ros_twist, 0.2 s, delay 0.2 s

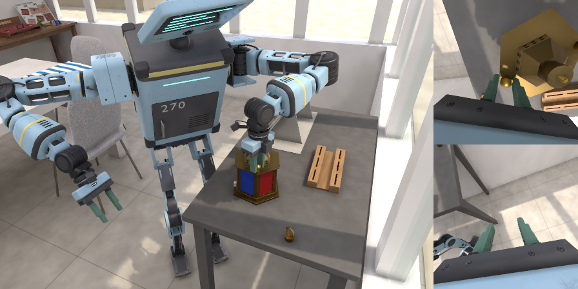R 381 -346 100, 47 35 -81, 59 -81 0, 50. L 427 145 163, 0 0 -100, -40 92 0, 29. Base. Camera 1166 -259 806, -79 28 -55, 36 93 -4

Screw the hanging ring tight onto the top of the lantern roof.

right_twist: {linear: {x: 0.000, y: 0.000, z: 0.000}, angular: {x: 0.00, y: 0.00, z: 0.00}}
right_gripper: {position: 0.050}
left_twist: {linear: {x: 0.004, y: 0.000, z: -0.001}, angular: {x: -0.01, y: -0.03, z: 2.08}}
left_gripper: {position: 0.029}
cmd_vel: {linear: {x: 0.000, y: 0.000}, angular: {z: 0.00}}
